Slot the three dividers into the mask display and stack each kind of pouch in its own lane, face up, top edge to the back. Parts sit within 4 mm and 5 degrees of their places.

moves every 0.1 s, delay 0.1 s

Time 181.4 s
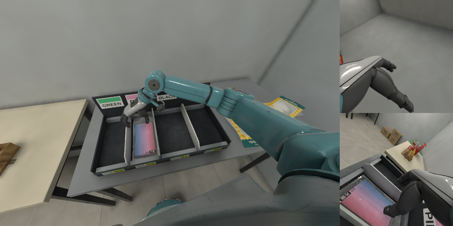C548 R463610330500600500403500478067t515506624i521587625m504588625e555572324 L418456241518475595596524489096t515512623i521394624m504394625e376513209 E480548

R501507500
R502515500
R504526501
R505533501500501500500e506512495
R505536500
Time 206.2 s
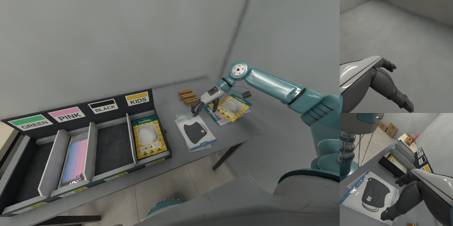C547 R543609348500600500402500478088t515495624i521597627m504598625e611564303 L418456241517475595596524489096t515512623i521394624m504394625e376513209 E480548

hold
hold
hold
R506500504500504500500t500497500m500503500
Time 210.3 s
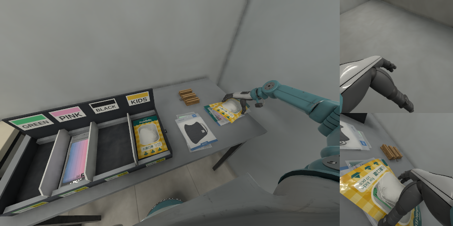C548 R599633381498600503436496577096t515481619i522616618m504614621e618564295 L418456241518475595596524489096t515512623i521394624m504394625e376513209 E480548

Rt500502501i499499501
Rt500507503i499497502m500497501
Rt500513504i500494502m500495501
Rt500514504i500492503m500494502
R500499500t500512503i500493503m500495502
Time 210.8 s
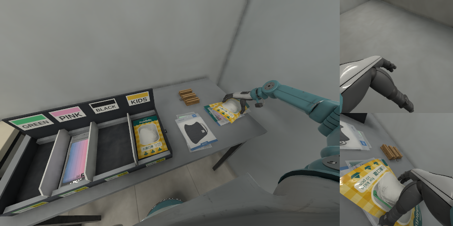C548 R599633381498600503436496577096t515489622i521611620m504611622e618564295 L418456241518475595596524489096t515512623i521394624m504394625e376513209 E480548

R500498500
R500497500t500505501i500496501m500497501
Rt500505501i500496501m500496501
Ri500496501
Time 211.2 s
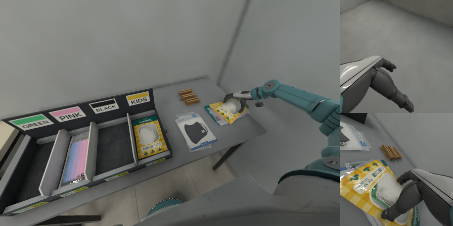C548 R600632381498600503436496577093t515498624i521605622m504607624e618563295 L418456241518475595596524489096t515512623i521394624m504394625e376513209 E480548

R500500500t500507503i500492504m500492502
Rt500510503i500491505m500491502
Rt501517500i500485503m500485500
Rt501514499
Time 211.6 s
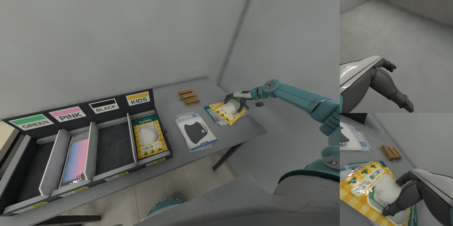C548 R599631381498600503436496577077t515505627i521597627m504598626e618563295 L418456241518475595596524489096t515512623i521394624m504394625e376513209 E480548

hold
Rt500507499i500493500m500495500
R500500500501500500500t500509498i500491499m500493500
Rt500510498i500490499m500491500
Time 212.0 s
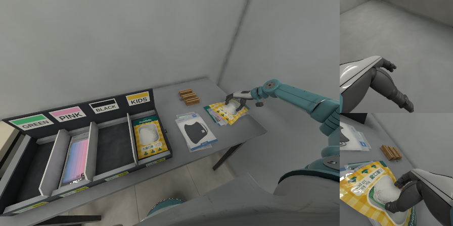C548 R599631381498600504436496577054t515517625i521585627m504587625e618563295 L418456241518475595596524489096t515512623i521394624m504394625e376513209 E480548

Rt501511497i500489498m500490499
Rt501513497i500488498m500488499
Rt501512497i500489498m500489499
Rt500511498i500491499m500491499
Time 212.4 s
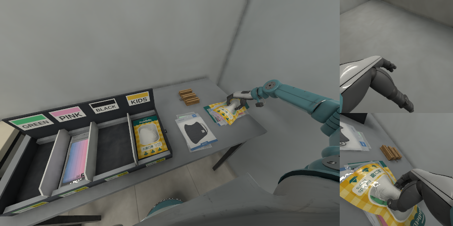C548 R599631381498600504436496577031t516528623i521573625m504574624e618563295 L418456241518475595596524489096t515512623i521394624m504394625e376513209 E480548

Rt500510498i500492499m500493499
Ri500493499m500494500
Rt501508499i500493499m500494500
Rt501507499i500494499m500495500
